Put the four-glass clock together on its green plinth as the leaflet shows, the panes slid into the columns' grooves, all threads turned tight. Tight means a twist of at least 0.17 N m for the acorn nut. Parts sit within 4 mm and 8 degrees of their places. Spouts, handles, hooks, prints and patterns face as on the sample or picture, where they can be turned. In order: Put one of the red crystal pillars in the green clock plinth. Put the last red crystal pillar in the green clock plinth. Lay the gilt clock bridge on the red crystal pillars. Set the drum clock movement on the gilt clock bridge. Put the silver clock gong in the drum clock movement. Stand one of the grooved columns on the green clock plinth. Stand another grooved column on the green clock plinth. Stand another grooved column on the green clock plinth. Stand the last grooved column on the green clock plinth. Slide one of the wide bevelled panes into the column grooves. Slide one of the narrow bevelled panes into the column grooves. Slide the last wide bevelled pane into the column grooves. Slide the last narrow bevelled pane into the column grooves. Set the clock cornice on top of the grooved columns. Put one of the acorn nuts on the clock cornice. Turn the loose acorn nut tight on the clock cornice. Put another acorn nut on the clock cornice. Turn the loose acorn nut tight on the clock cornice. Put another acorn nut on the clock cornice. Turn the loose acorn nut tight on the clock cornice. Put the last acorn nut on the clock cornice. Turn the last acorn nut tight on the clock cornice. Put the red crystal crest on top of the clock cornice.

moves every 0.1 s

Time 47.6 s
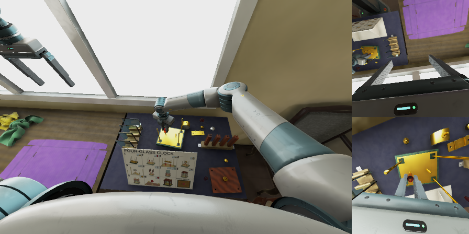C555 R479686351500600500587500452021e555584332 L368585351500600500400500506128e340531271

R501521499
R501528499
R500527499
R501521499
R501514499
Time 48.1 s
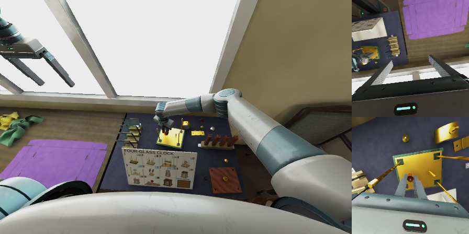C555 R479697351500600500587500452021e552590329 L368585351500600500400500506128e340531271

hold
R501502499
hold
hold
R501500499500500500524
hold
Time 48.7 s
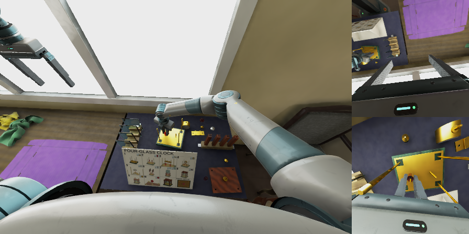C555 R479698351500600500587500452026e552592329 L368585351500600500400500506128e340531271

hold
hold
R501492499
R501481498
R503471499
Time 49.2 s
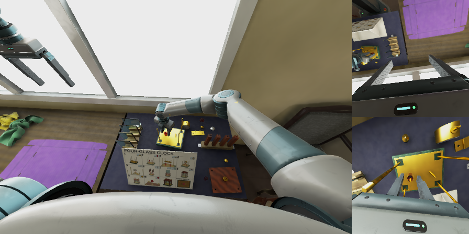C555 R479696351500600500587500452045e553590329 L368585351500600500400500506128e340531271

R507467499
R517469498500497500500
R530473497500494500500
R544478494499492500500
R553480492499490500500
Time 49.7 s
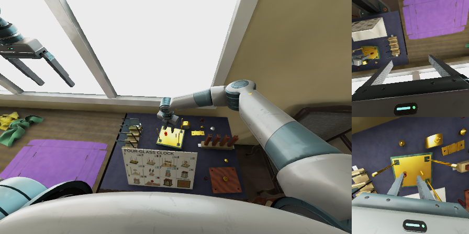C555 R489684351500600501590500457045e565581332 L368585351500600500400500506128e341531271

R558481489499489500500
R559481486500488500500
R558481482500488500500
R556482477500488500500
R554481473499489499500e550479488
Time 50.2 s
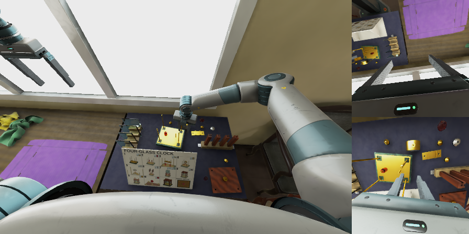C555 R514675345499600501596501474045e590572330 L368585351500600500400500506128e340531271

R552482468499489499500e548478486
R548482464499489499500
R544485458499488500500
R539490455500488500500
R534498451500489500500
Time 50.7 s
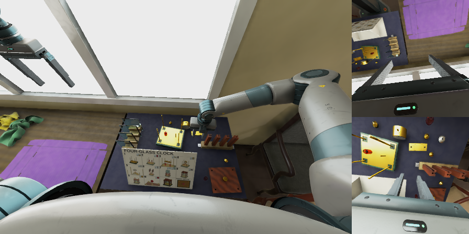C555 R534669329499600501600501491045e611564323 L368585351500600500400500506128e340531271

R528507448499489499500
R523515445499489499500e519513486
R518519443499488499500e513519488
R515521442500489500500e508524488
R510522444500489500500e508534485
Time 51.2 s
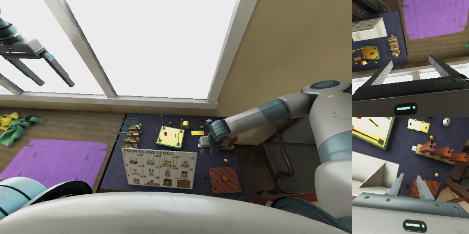C555 R544675305500600500600500509045e620571316 L368585351500600500400500506128e340531271

R507522447500490500500e508541481
R504526451499491500500e505546479
R502532454500491500500e504552474
R501535460500492500500e501548476
R500533466500494500500e499541478
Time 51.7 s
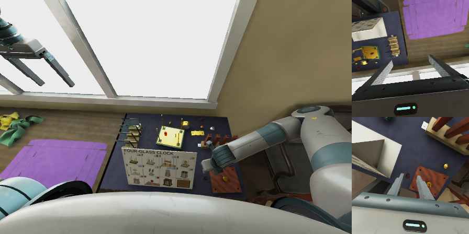C555 R546688284500600500597500524045e623592306 L368585351500600500400500506128e340531272

R499527477500496500500e500532480
R500522487e502524482
R501515495e503515487
R501508498
hold
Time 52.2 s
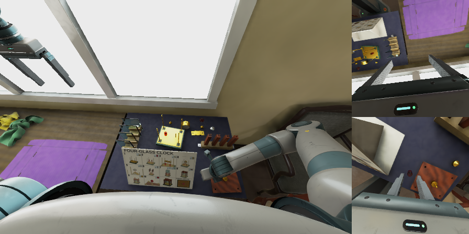C555 R546697278500600500596500527045e623602299 L368585351500600500400500506128e340531272

R500500499
hold
hold
R500509499
R499518500
R500524500
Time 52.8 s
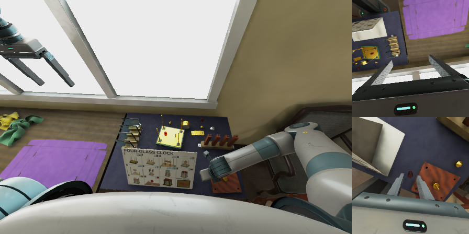C555 R546701278500600500596500527045e623603299 L368585351500600500400500506128e340531272

R500522500
R501518499
R501513499
R501508498
hold
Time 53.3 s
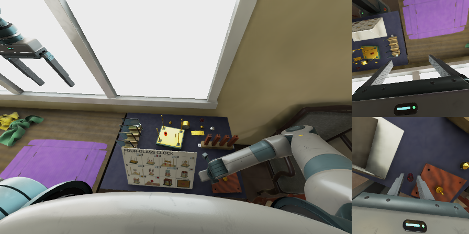C555 R546708278500600500596500527045e621607297 L368585351500600500400500506128e340531272

hold
hold
R501499500500500500460
R501499500500500500460
R501499499500500500466
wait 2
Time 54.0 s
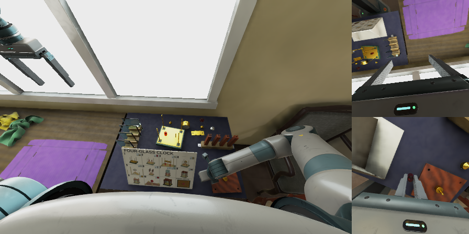C555 R546708278500600500596500527021e621607297 L368585351500600500400500506128e340531272

R500500499
hold
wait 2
R501493500
R500484501
R499472507
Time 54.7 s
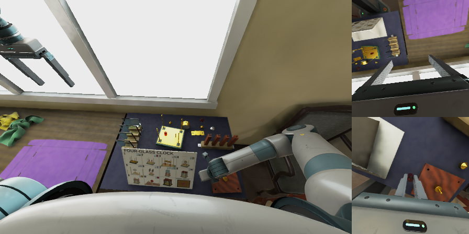C555 R545705279500600500596500527021e621606297 L368585351500600500400500506128e340531272

R496462514500501500500
R495452521500502500500
R495448524500502500500
R495452526500502500500
R496460528500502500500e499466520
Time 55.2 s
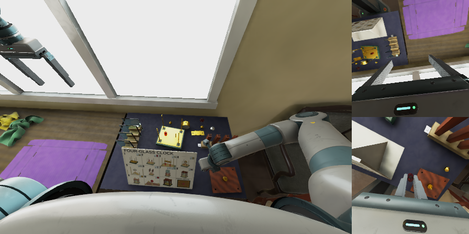C555 R543684289500600500597500524021e623594305 L368585351500600500400500506128e340531272

R496472537500503500500
R495481548500504500500
R495489558500505500500
R494492563501505500500
R492494564501505500500
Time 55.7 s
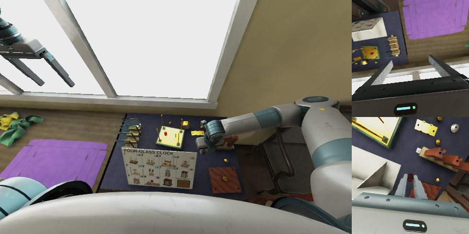C555 R540677312500600500598500518021e620582312 L368585351500600500400500506128e340531271

R488494563501505501500
R482494561501505501500
R475494558501505500500e468489524
R466494551501505500500e459493526
R457493545501505500500e454498525
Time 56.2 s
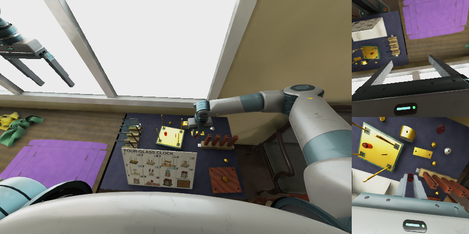C555 R529675338500600500599500510021e609577321 L368585351500600500400500506128e340531271

R448493534501505500500e449503523
R443495524501505500500e445505521
R441499514501505500500
R444504507501504501500
R456512502500503501500
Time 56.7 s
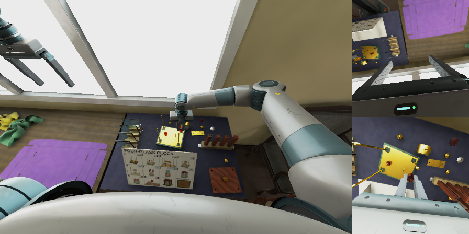C555 R504675347500600500600500503021e585580330 L368585351500600500400500506128e340531271

R470518500500502501500
R485520499
R495517498
R500509499
R501504499501500500500
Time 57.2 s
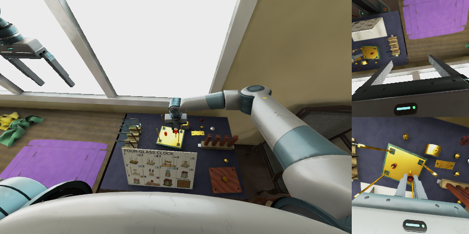C555 R498682347500600500600500502021e577585330 L368585351500600500400500506128e340531271

R501500499
hold
hold
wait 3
R501500499
R501502499
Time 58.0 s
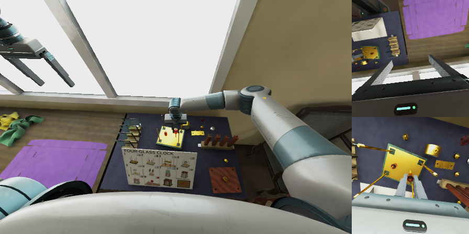C555 R498682347500600500600500502021e576586330 L368585351500600500400500506128e340531271

R501505499
R501506499
R501506499
R501506499
R501505499
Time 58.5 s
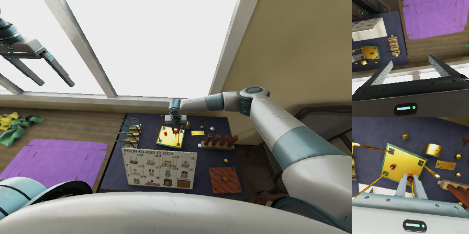C555 R498685347500600500600500502021e576587329 L368585351500600500400500506128e340531271

hold
hold
hold
R501510499
R501522499
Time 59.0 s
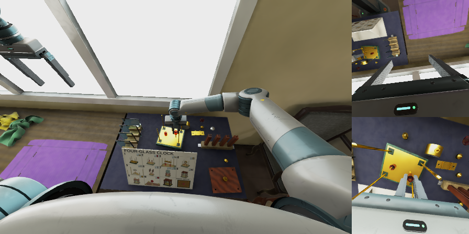C555 R498687347500600500600500502021e576588329 L368585351500600500400500506128e340531271

R501529498
R501526499
R500520499
R501514499
R501507499
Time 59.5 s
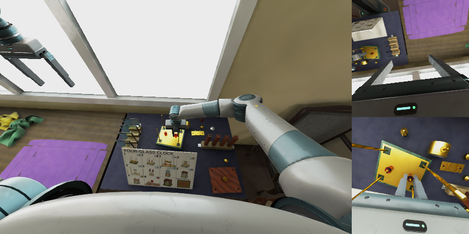C555 R498698347500600500600500502021e573595326 L368585351500600500400500506128e340531271

hold
R501500499
hold
hold
R501500499500500500540
R501500499500500500540
